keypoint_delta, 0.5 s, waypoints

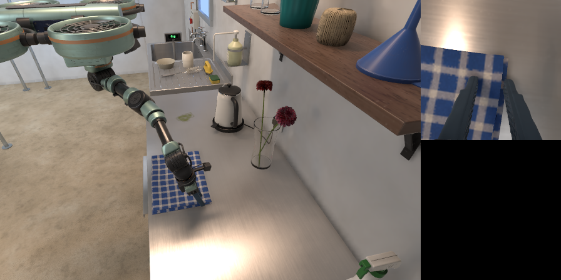R -42 764 614, 29 95 12, 25 5 -97, 32. Camera 784, 0 61 79, 100 1 0

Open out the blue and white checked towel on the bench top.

R500505500500500500500500500
